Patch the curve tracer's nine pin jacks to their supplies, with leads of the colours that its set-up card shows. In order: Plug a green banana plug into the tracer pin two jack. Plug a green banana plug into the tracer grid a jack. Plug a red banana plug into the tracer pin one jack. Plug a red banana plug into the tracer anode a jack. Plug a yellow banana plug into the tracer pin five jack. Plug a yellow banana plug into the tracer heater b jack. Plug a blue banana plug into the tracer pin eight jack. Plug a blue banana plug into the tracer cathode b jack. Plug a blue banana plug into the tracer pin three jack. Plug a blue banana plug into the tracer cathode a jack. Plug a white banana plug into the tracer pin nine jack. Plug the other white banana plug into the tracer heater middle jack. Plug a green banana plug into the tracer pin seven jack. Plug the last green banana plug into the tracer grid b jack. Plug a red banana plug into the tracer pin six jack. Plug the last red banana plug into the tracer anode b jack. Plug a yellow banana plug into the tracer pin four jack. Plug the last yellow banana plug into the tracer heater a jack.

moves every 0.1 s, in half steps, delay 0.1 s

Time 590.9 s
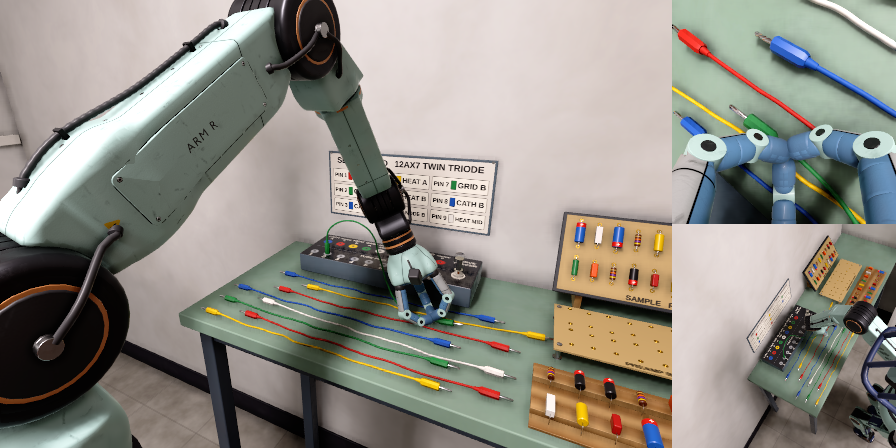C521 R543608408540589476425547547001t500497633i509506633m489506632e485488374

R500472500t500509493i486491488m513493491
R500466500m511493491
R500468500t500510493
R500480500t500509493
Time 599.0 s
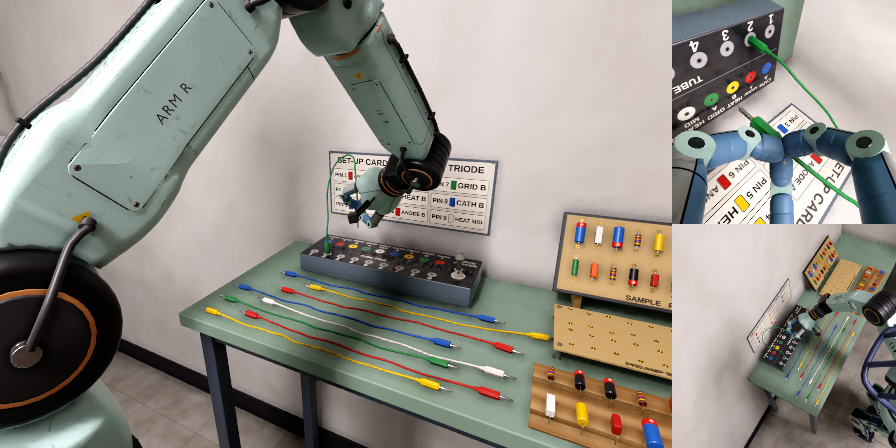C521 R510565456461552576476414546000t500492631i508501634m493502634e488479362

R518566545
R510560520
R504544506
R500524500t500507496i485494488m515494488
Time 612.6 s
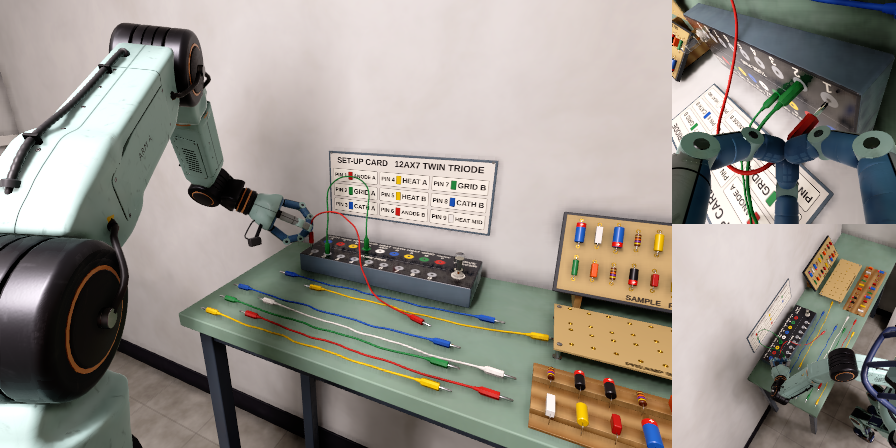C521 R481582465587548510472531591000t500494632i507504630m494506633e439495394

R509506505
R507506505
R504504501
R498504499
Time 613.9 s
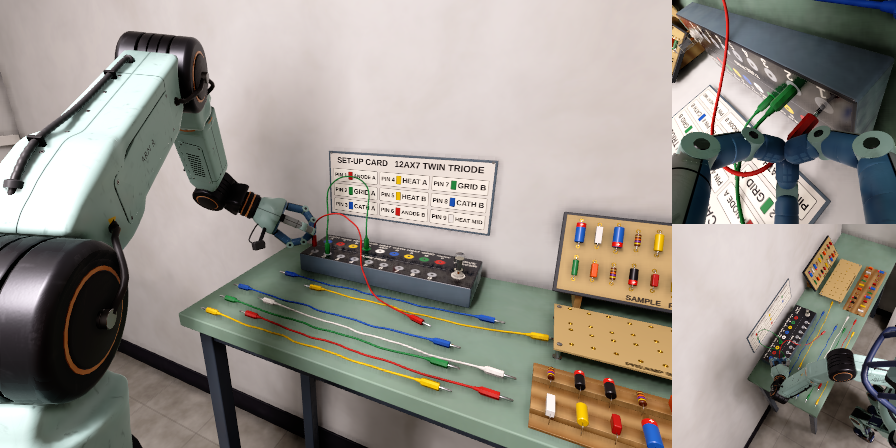C521 R483585466587548511472531591000t500494632i507504630m494507633e439497395

R504500499494496521500t500515488i485491487m519486481
R503502499488492538500t500512491i489493491m515488486
R501502498484490545500
R500502500483490547500
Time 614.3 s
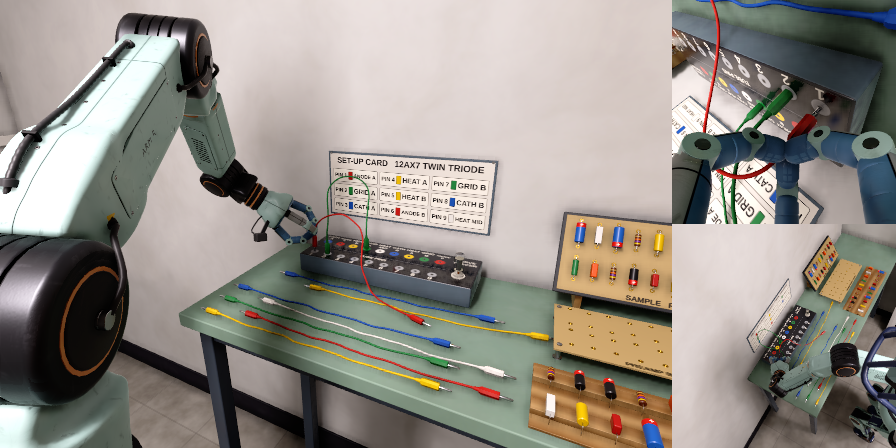C521 R483585465576564510463530588000t500494633i507504630m494507633e442492392

R500502500485490548500t500514489i487492488m517487483
R500504500486490546500t500515488i485491486m519486481
R502510501490494528500t500516486i483490483m521485478
R502518501t500513489i487492488m517487483
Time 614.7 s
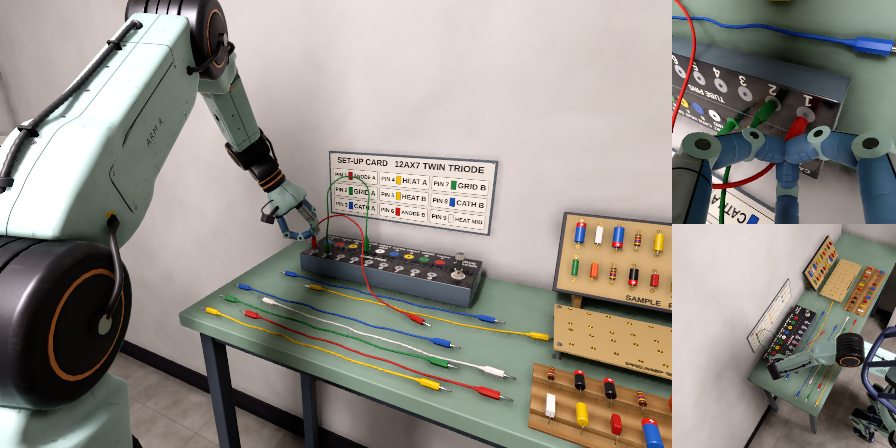C521 R482586465551586506447525581000t500494632i507504631m494507633e450486388

R498522499
R501528498500500500500t500515488i485491486m519486481
R503532499t500517487i483490484m521485479
R503532499
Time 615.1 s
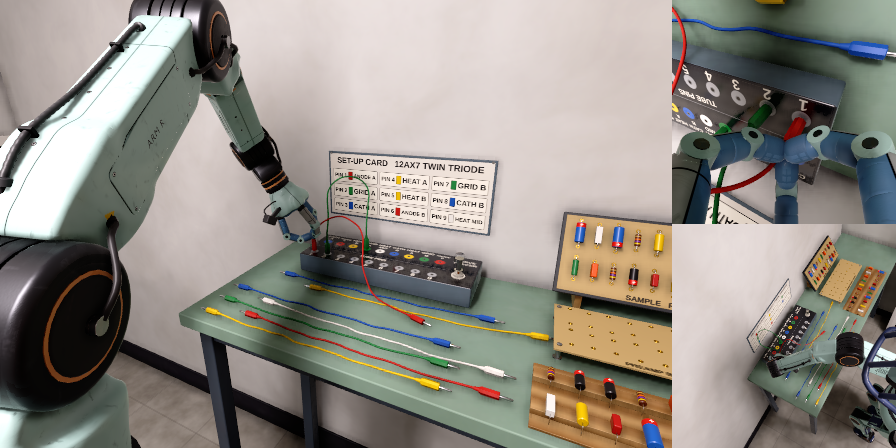C521 R482588465549587507446524581000t500494632i507504630m494506633e451487388

R501528498
hold
hold
R500514500t500515489i485491487m519487482
R500502500t500505495i493496494m509492491
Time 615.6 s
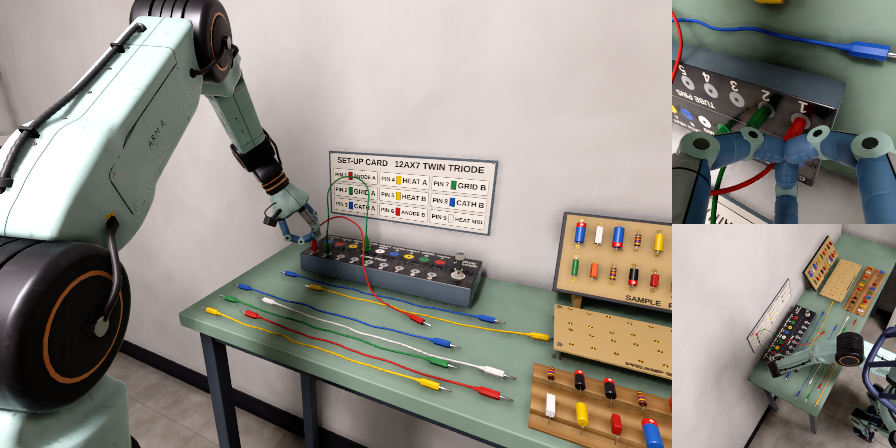C521 R482588465549587507446524581000t500494632i507504630m493506633e451487388

R500496500t500494499i503502500m497499498
R496488499t500490500i507504502m492502499
R489468496t500490501m492503500
R486452493t500494501m493503501
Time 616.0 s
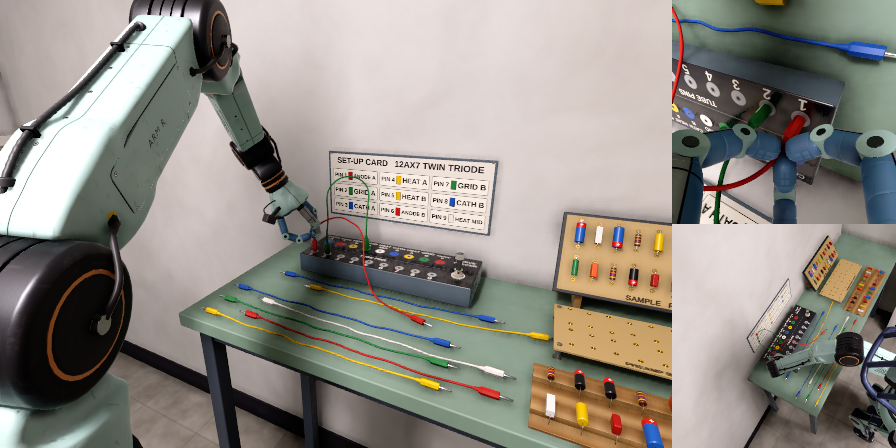C521 R482586465549587506447525581010t500486632i511506631m489506631e451487388

R496442475497500501500t500499500m498501501
R518438451492500504500t500501500
R547462434485500505500
R568492429480500508500
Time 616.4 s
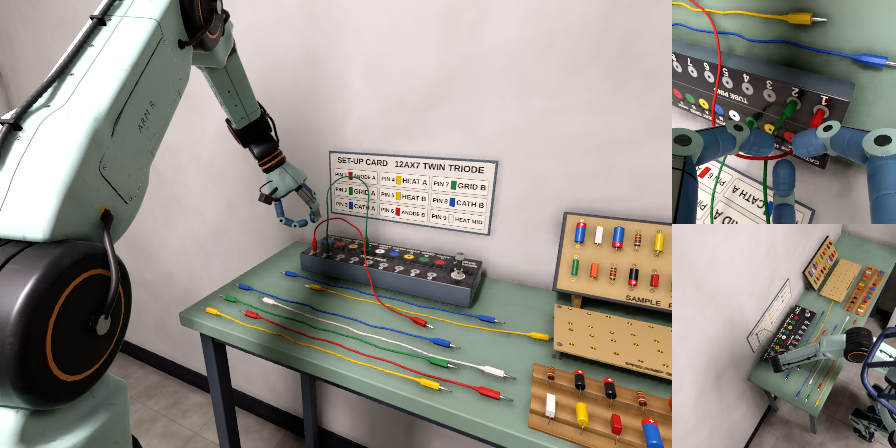C521 R483574458548588503446527580017t500483632i514508632m486508633e451478381

R579508429477500511500
R582512427474500512500
R579516429473500509500
R577522428473500509500
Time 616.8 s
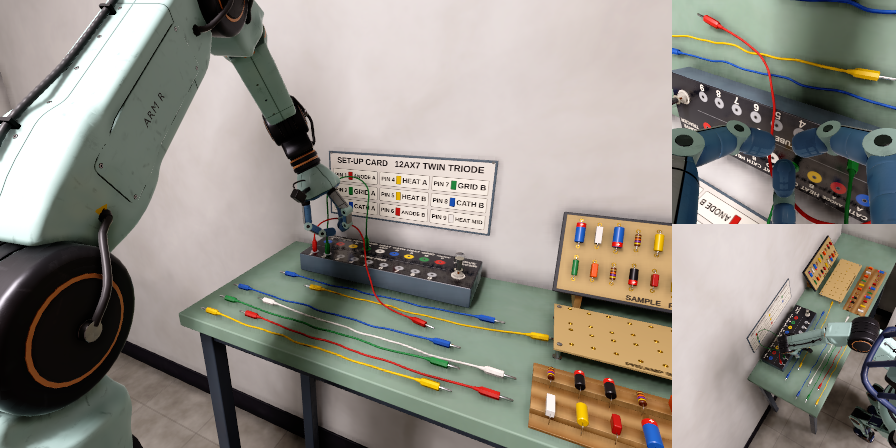C521 R501576441541590488443536574017t500484633i514508632m486508633e459475376

R576532430475500510500
R576538432477498511500
R575544434480498510500
R570550436483500507500
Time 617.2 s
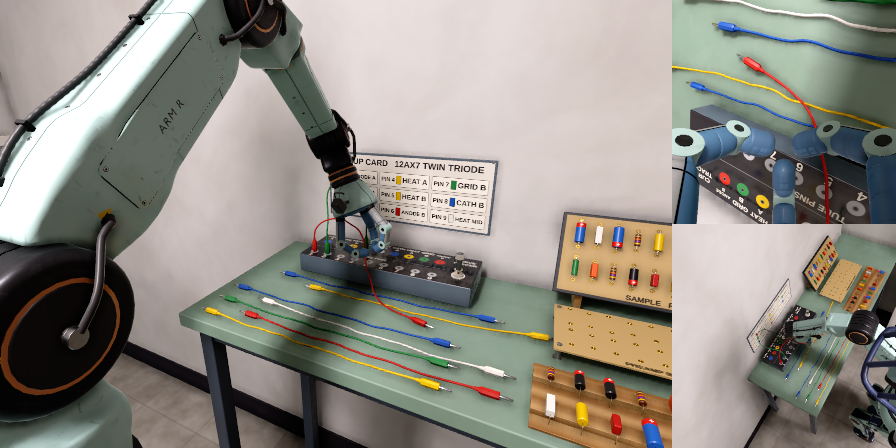C521 R517583426534590472439544566017t500484633i514508632m486508633e468479375

R561550443
R549548454
R532542471
R516534486
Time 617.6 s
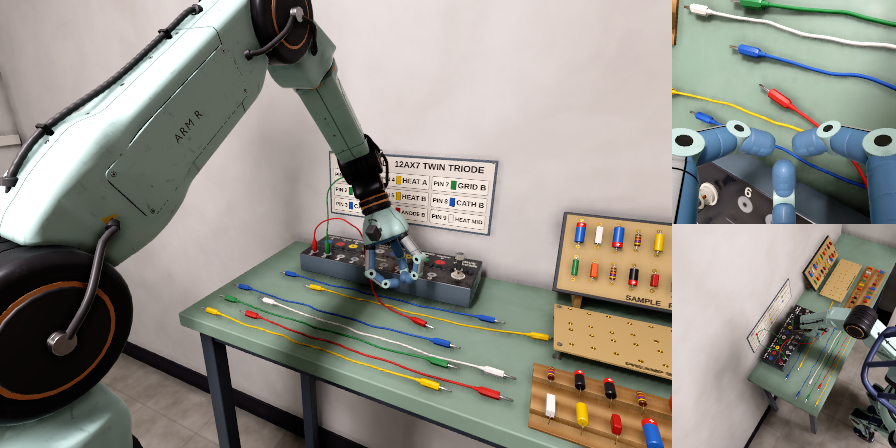C521 R530594414532588466438547563017t500484633i514508632m486508633e477484375

R506520496
R501506498
hold
hold
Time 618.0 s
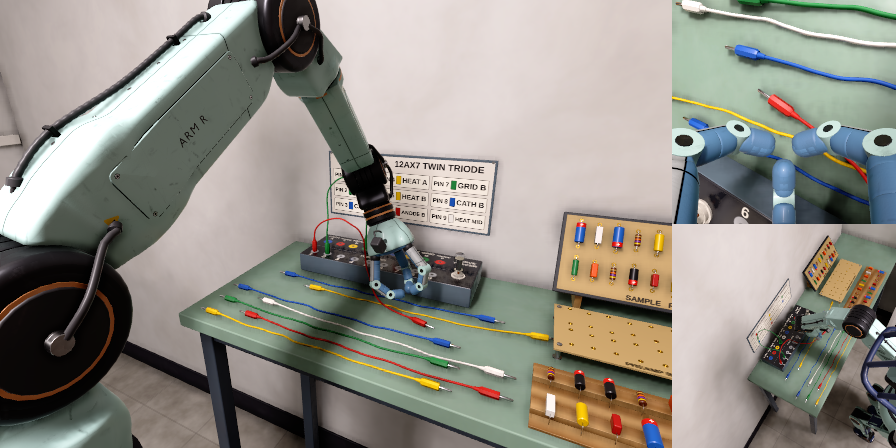C521 R531597413533588466438547563017t500484633i514508632m486508633e479486376

R503514491500490500500
R507528481500482500500
R507540475500482500500
R507544475500484500500
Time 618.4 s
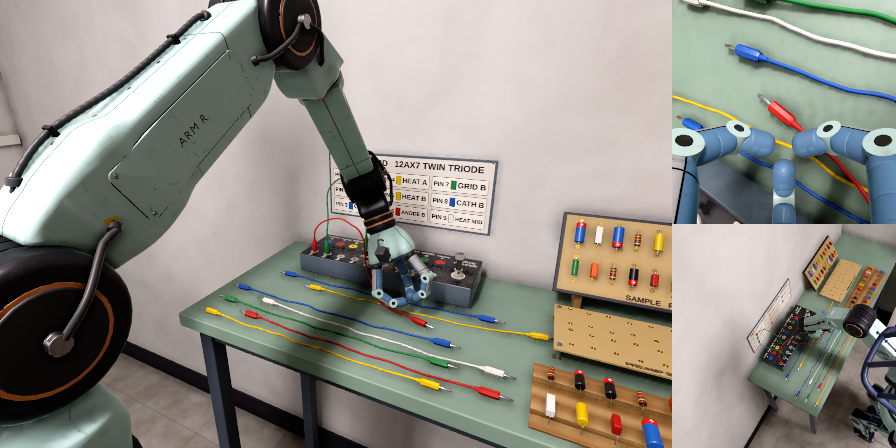C521 R532603410536588470432547557017t500484633i514508632m486508633e480486376

R506538483
R503526492
R501514498
hold
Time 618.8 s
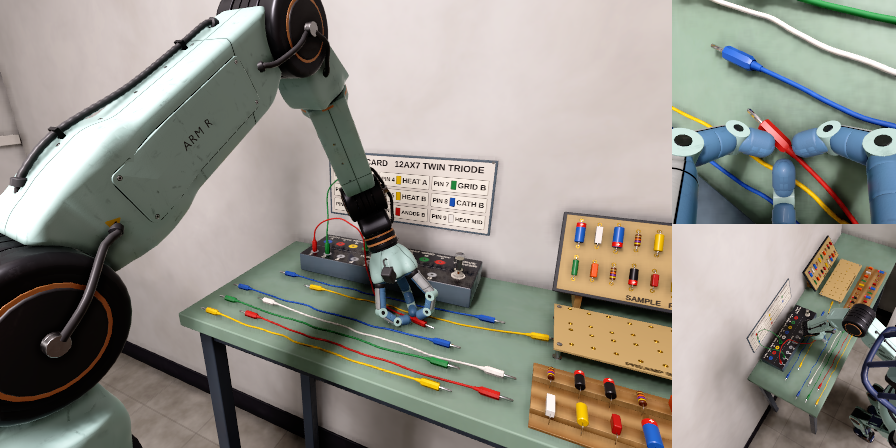C521 R533608408537588471430547554017t500483632i514508632m486508632e481487376

hold
Ri499500501m501500501
Rt500504501i496498501m504498501
hold
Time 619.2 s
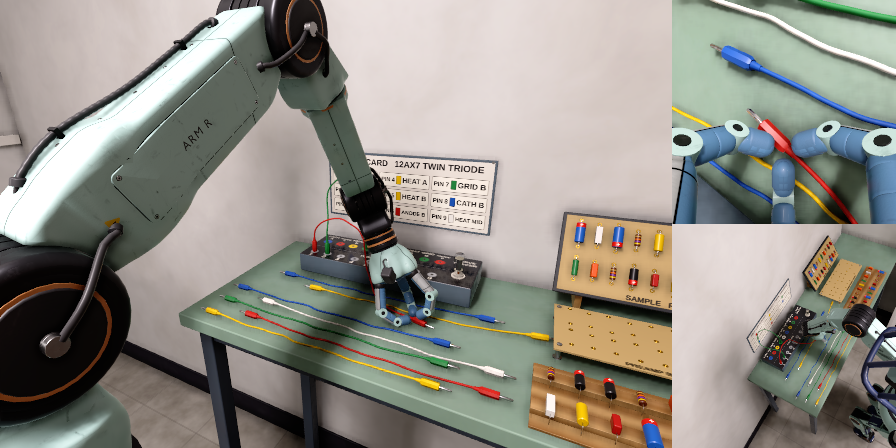C521 R533608408537588471430547554016t500483632i513507632m487507632e481487376

Ri495498500m504498500
Rt500504501i497499500m505498500
Ri499499499m505498500
Rt500499501m505498500
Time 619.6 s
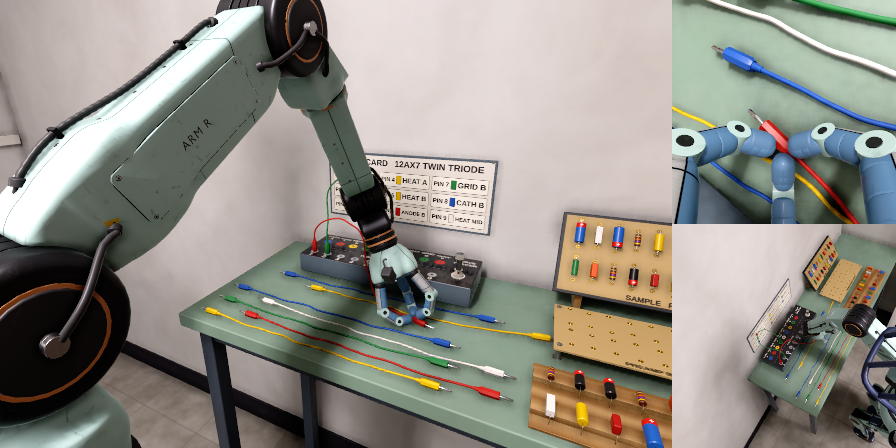C521 R533608408537588471431547554009t500484632i510506634m492504633e481487376

Rt500502499i495497496m504498497
Rt500506497i489494493m508496493
Rt500511495i485492489m513494489
Rt500510495i485492488m514493488
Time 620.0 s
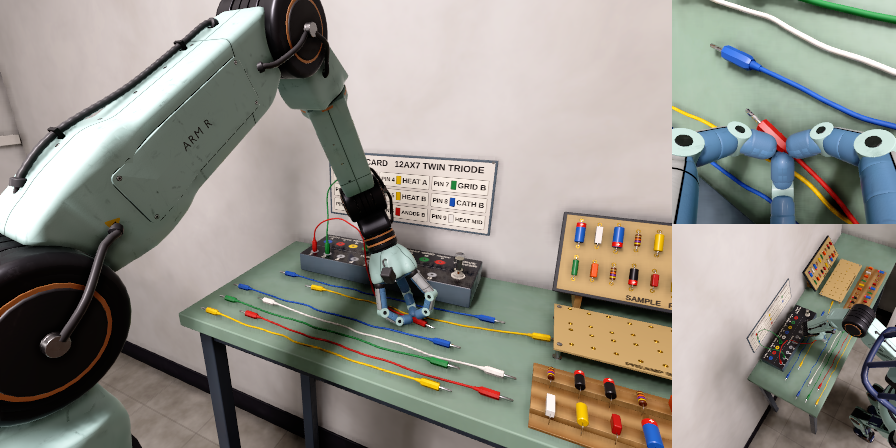C521 R533608408537588471430547554006t500486630i510504633m492503633e481488376

Rt500506498
Rt500504499i485495489
R500500500
R500494500
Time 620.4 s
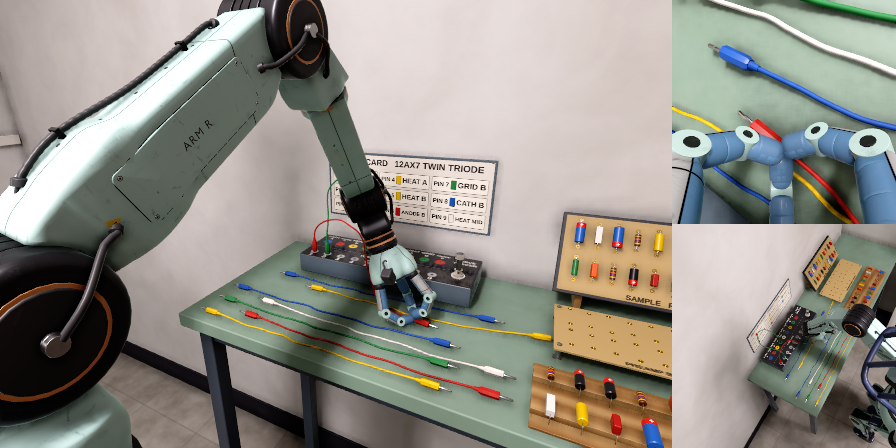C521 R533609408537588471430547554001t500491628i508501632m493502632e481488376

R500484500
R501474498
R500468500t500505498i485495489m515494489
R500466500
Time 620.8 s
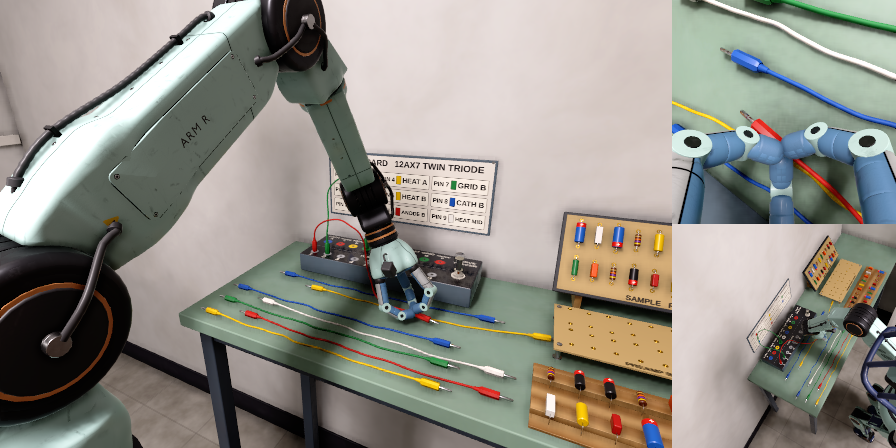C521 R533605408537588471430547554001t500491629i508501632m493502632e481486375

R499472502
Rt500505497i484494488
hold
R502500501t500506497
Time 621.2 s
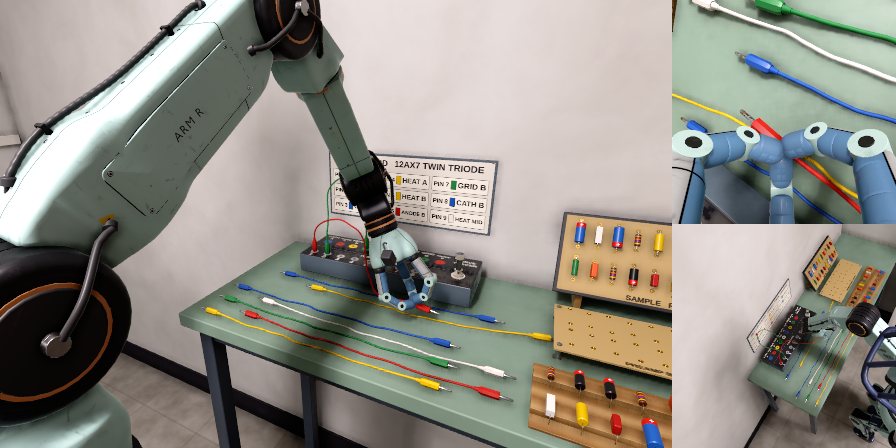C521 R533600408537588471430547554000t500491629i508501633m493502633e479483373

hold
Rm516493488
hold
hold
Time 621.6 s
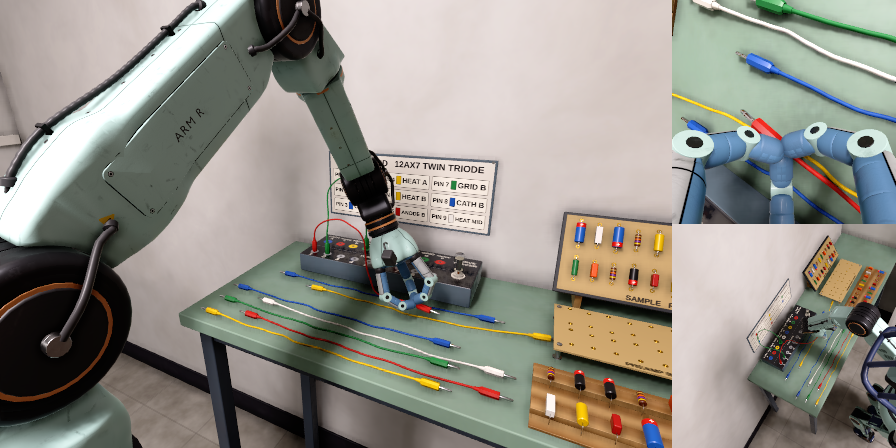C521 R533600408537588471430547554000t500491630i508501633m493502633e479483373

hold
Ri483494487
hold
hold
Rt500507496
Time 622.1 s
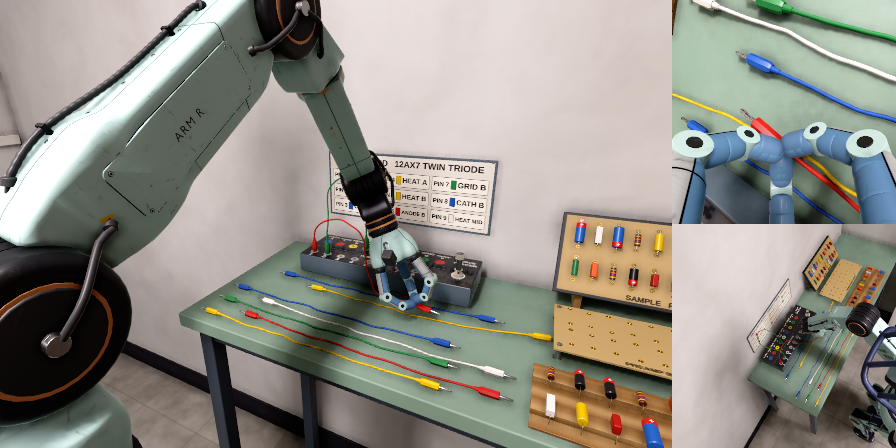C521 R533600408537588471430547554000t500491630i508501634m493502634e479483373

hold
hold
hold
Rm517493487
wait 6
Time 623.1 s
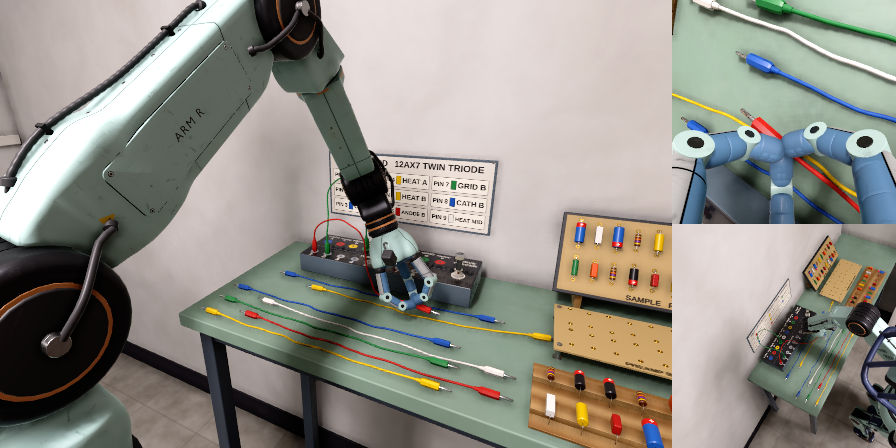C521 R533600408537588471430547554000t500492631i508501634m493502634e479483373

R487482506501500503500
R472460513507500505500
R454440522517504512500
R441430528526508522500
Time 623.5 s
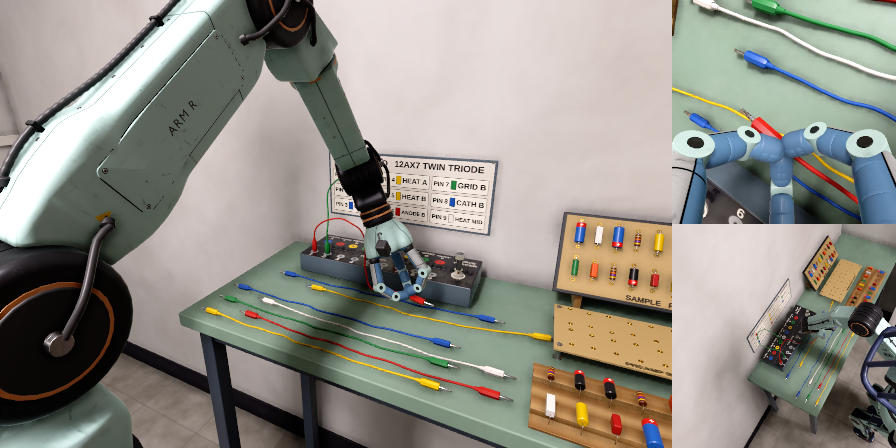C521 R529594410535590474429543556000t500492631i508501634m493502634e477480371

R433432531534510529500
R431442532537512533500
R436452530539514533500
R442462526539512533500
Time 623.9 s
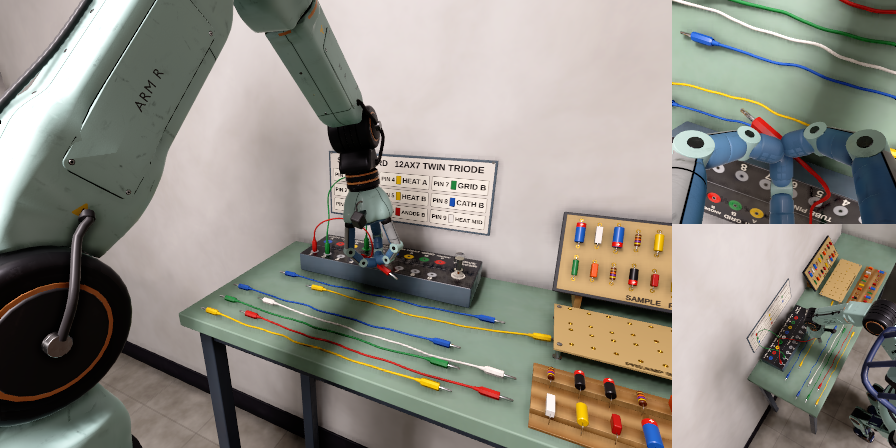C521 R514581417513599496428512569000t500492631i508501634m493502634e471468361

R443466522539512533500
R446468521539512533500
R448470520541512534500t500507495
R449474518541512534500
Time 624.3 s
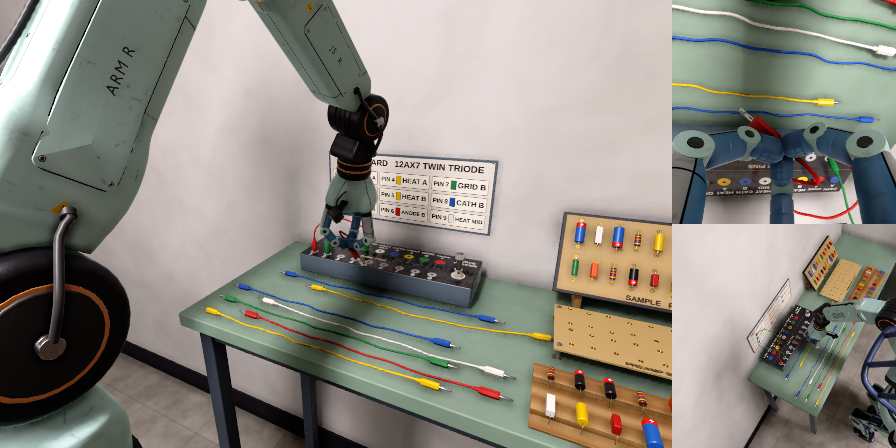C521 R500573423488595528438470573000t500491631i508501634m493502634e467460349

R449476518539512533500
R448476520539512533500
R450478527542512532500
R457480537542512532500
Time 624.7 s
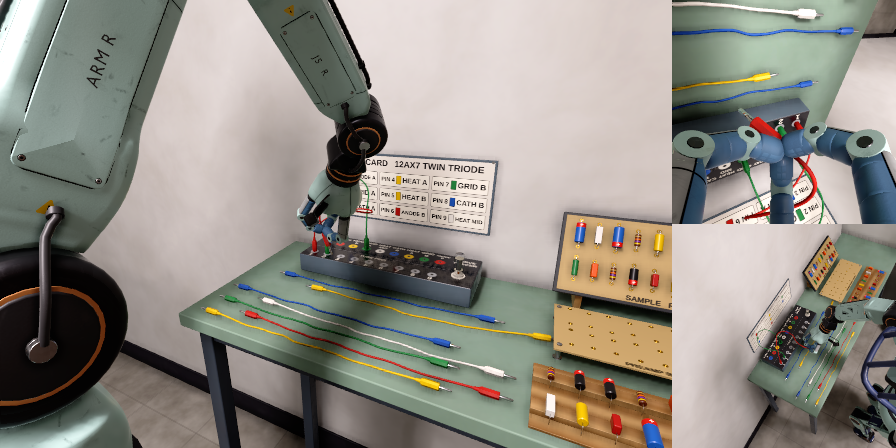C521 R488567428470578556455437564000t500491631i508501634m493502634e467458345

R476484560540512531500
R499490580538512531500
R524496594528508523500
R539500599517504512500
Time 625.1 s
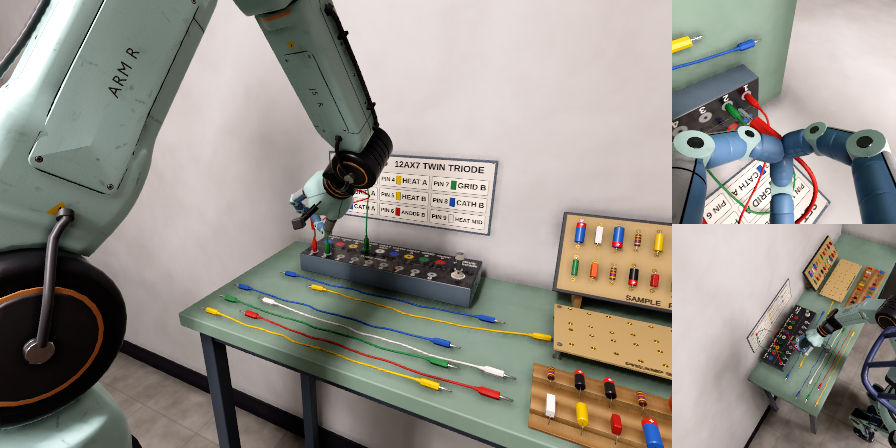C521 R486564445461554575475416548000t500491631i508501634m493502634e474464353

R544504601
R545508599503502503500
R540518589
R531530568
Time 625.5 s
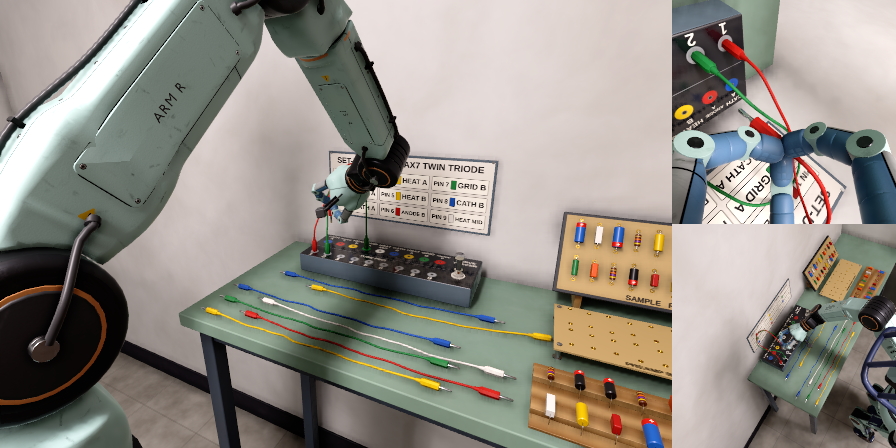C521 R494565464460551576478414546000t500491631i508501634m493502634e479473362

R517538540
R509536516
R502522505
hold
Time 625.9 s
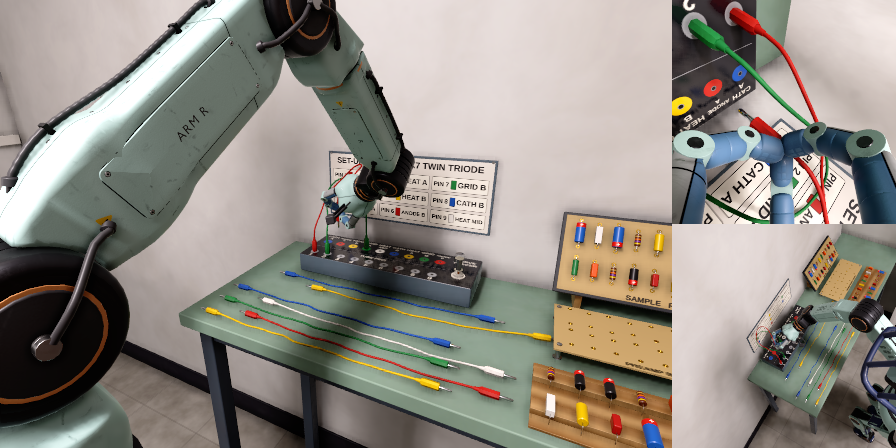C521 R497572471460550577478414545000t500491631i508501634m493502634e484483370

R500502500
hold
R500502500
R501514503
R501526504
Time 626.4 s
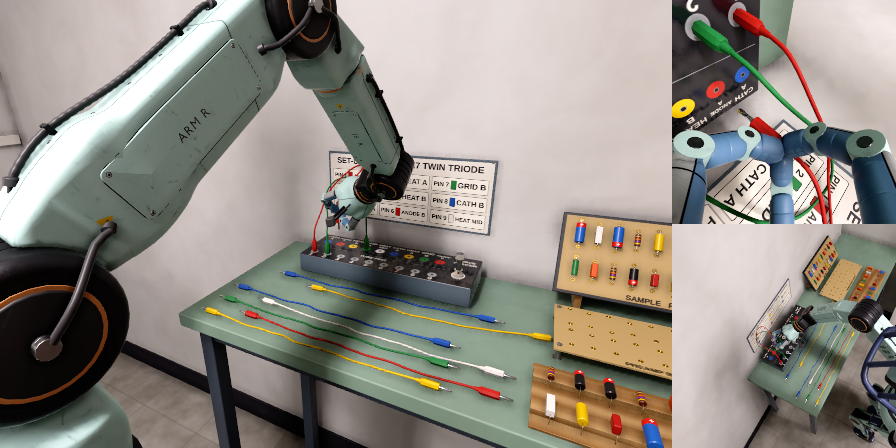C521 R497573471461550577478414545000t500491631i508501634m493502634e484483370

R502532505502500501500
R502530507
R502528505
R502524507500502500500
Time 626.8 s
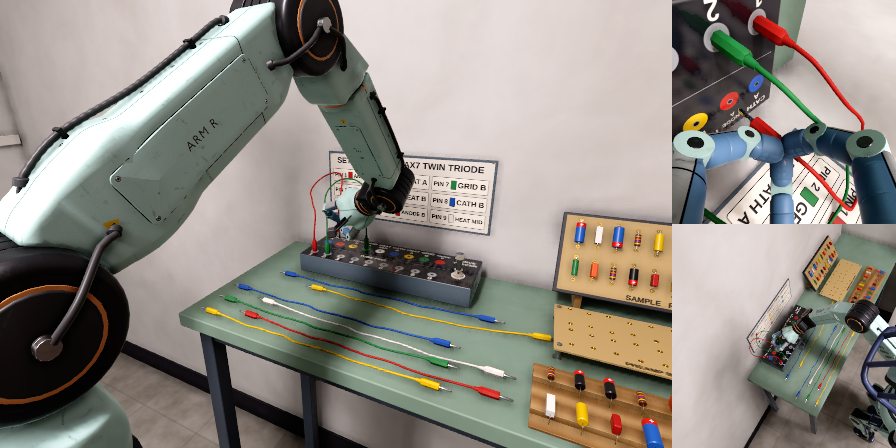C521 R498580473460550577478413545000t500491631i508501634m493502634e486488373

R501520509
R500514513
R502508513
R502508511
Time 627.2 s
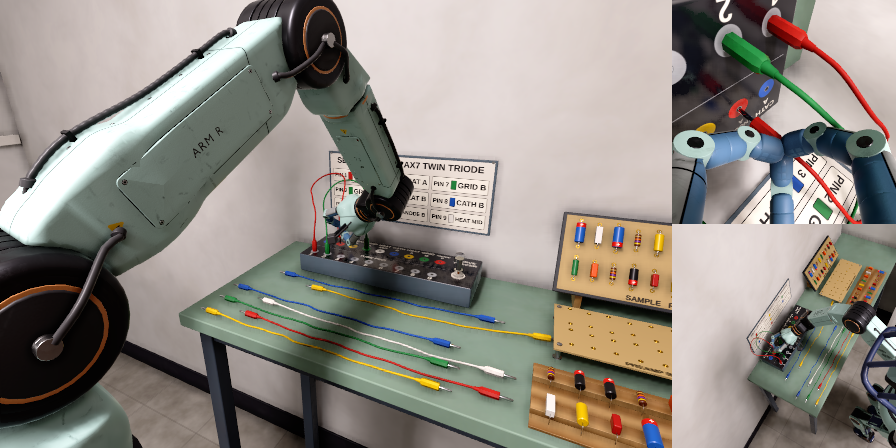C521 R498583475461550578479413545000t500491631i508501634m493502634e487491375

R501508509
R499506508
R501504504
R501504498
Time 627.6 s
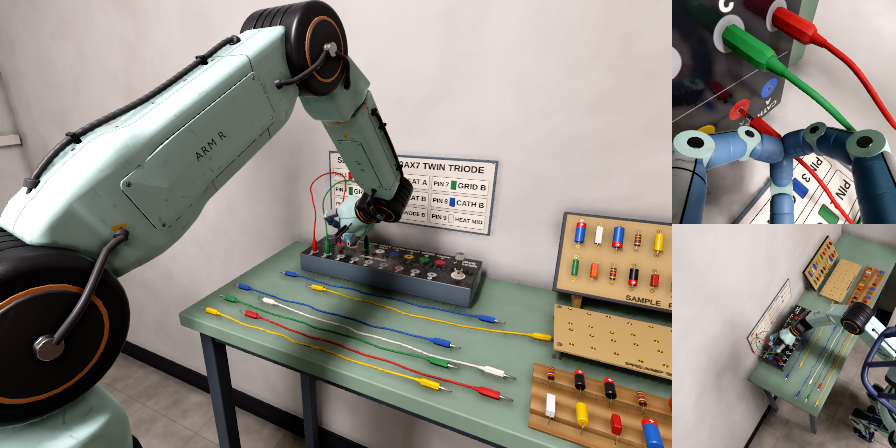C521 R498585477461550578479413545000t500491631i508501634m493502634e487493376

R499506496
R499506497
hold
R500504500
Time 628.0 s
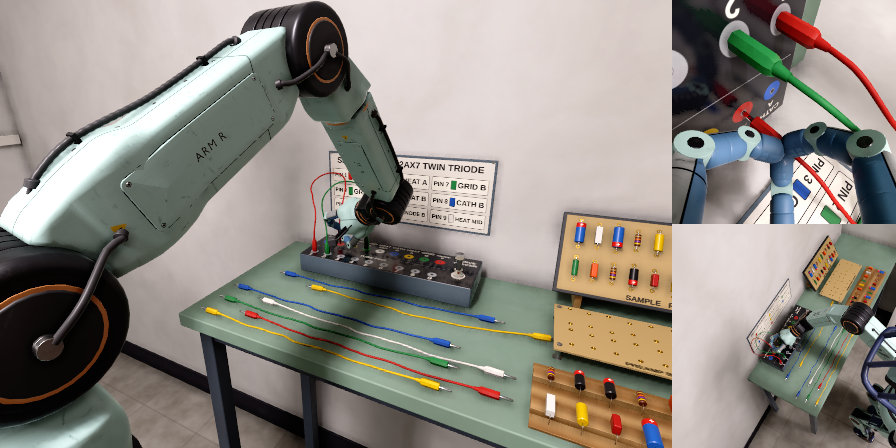C521 R498585476461550578479413545000t500492631i508501634m493502634e487493376

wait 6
R500502500t500511492i478490480m522490480
R498500499498500499500t500513490i476489477m523489477
R498500499481498493500m524488477
R498500499466498483500
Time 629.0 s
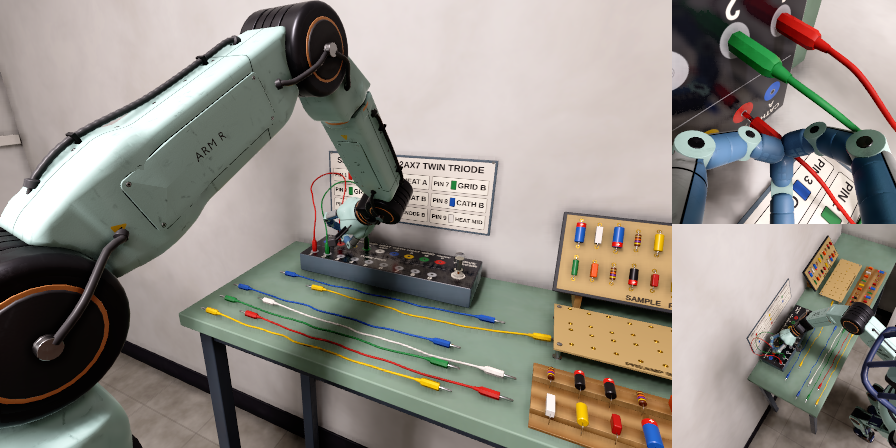C521 R498585476461551576478414547000t500492631i508501634m493502634e487493376

R500500500459498479500t500513490
R499500502459500479500i475489477
R501500503459500479500i475489476
R499500502457498478500
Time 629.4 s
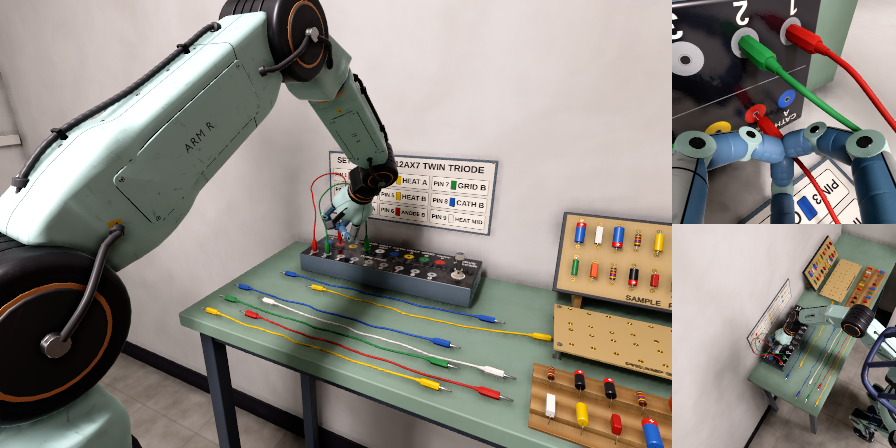C521 R498585476472579554465439571000t500492631i508501634m493502634e480489378

R499502502457498478500t500513489m524488476
R501504503461500479500
R501512503475500487500
R500520500489500494500
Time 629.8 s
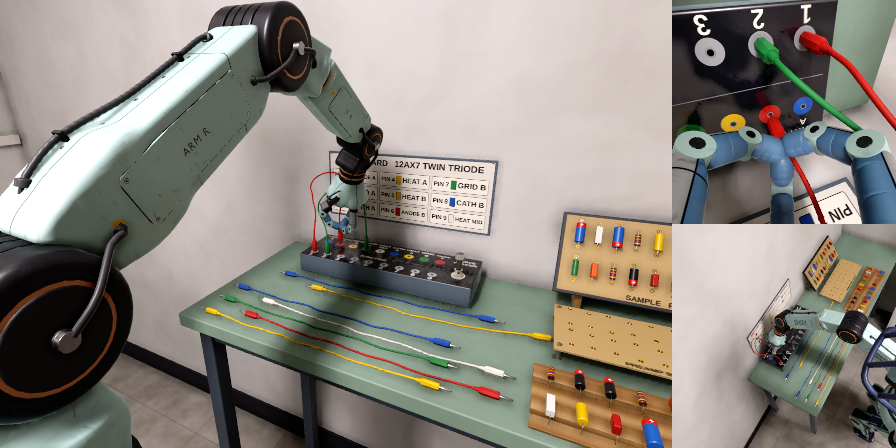C521 R498585476483593533458463583000t500492631i508501634m493502634e476491382

R498522499
R496526499
R496532501m524488477
R497534501
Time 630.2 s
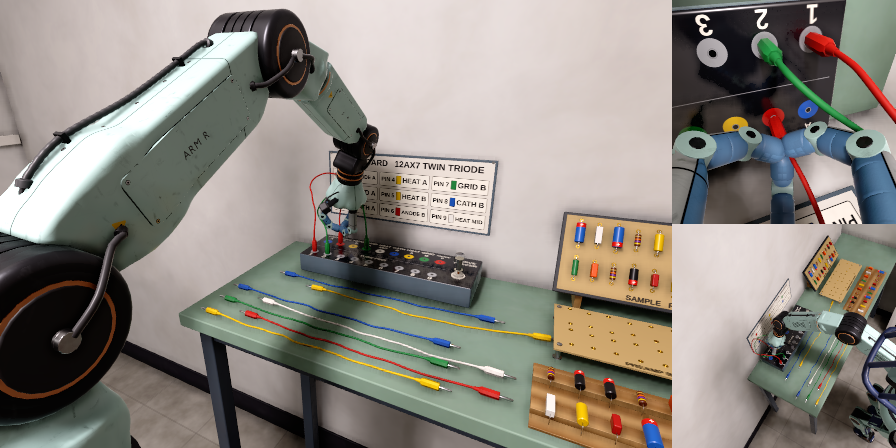C521 R498587476485594532457465584000t500492631i508502634m493502633e476493384

hold
hold
R498512499t500511491i477490480m522489480
R500500500t500504496i487496489m511495490
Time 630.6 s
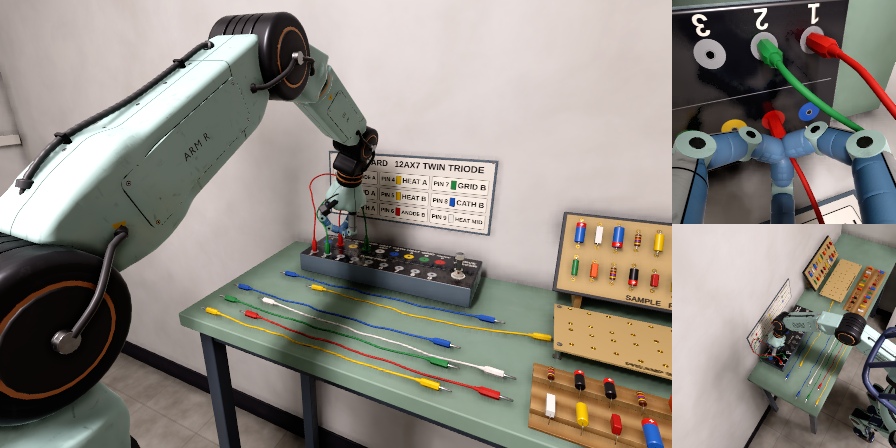C521 R498588476485594531457466584000t500492631i508501634m493502633e476494384

R501494498t500495500i501504497m498503497
R501488496t500492501i506507499m493506499
R503470492i506507499m492507499
R504454484499502502500i506506500m493505501
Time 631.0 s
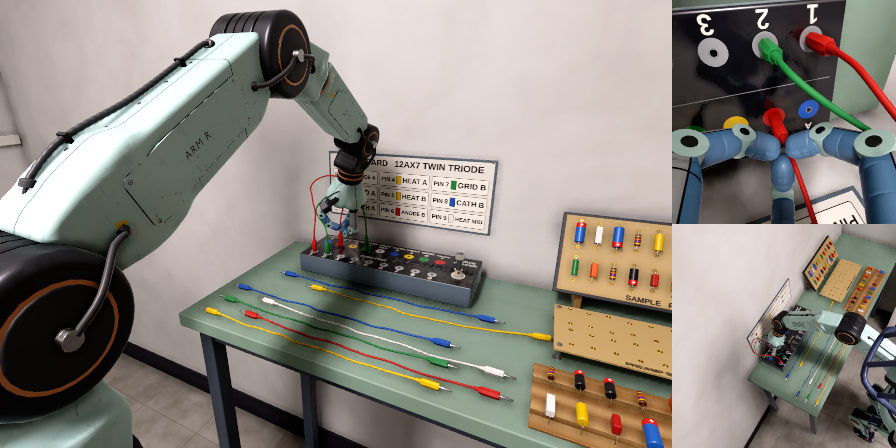C521 R499586476485594531457466584010t500486631i511506632m490506632e476493384

R503442463497506508500i502502501m497502501
R498438440493512514500m500500501
R491460418488518521500i499499500
R483488407486522527500
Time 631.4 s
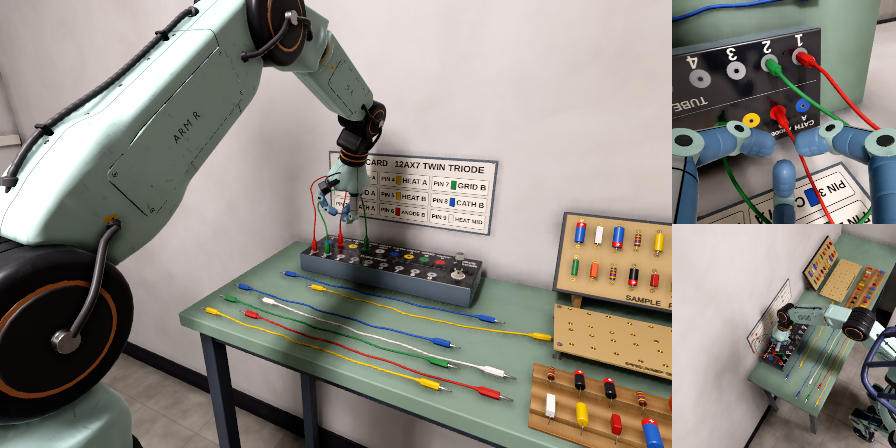C521 R499574466480594529466466588018t500484632i515509633m485509633e475484377

R480510401485526529500
R479524405483526530500
R481544417483524528500
R486562433487520525500
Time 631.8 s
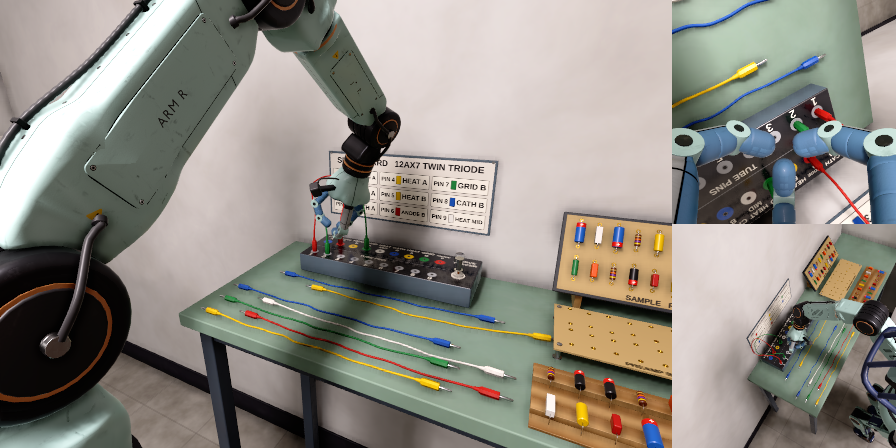C521 R494577445466591524490471595017t500484632i514508632m486508633e476475367

R492574463492514516500
R498574489495506509500
R501562498497502503500
R500542500
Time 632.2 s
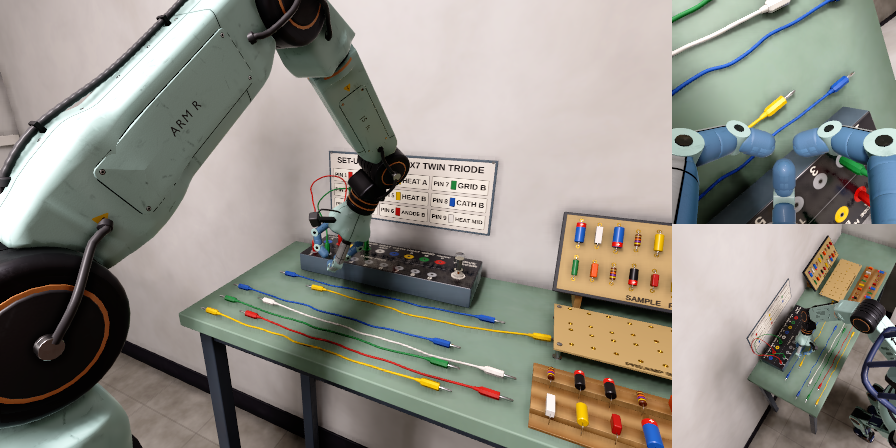C521 R493593438458588522501477597017t500484632i514508632m486508633e481480369

R500520500
R500506500
hold
hold
R491504501500512500500
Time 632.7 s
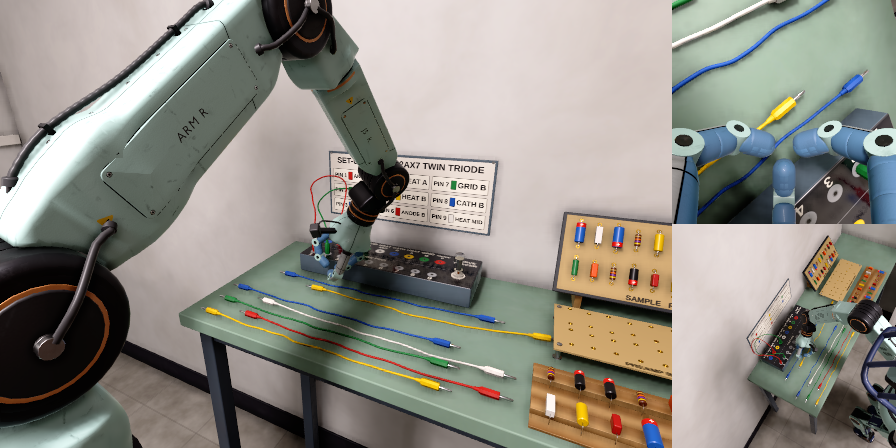C521 R493596438458588522501477597017t500484632i514508632m486508633e483483371

R482512502500524500500
R478522501500522500500
R482534502500516500500
R489542502
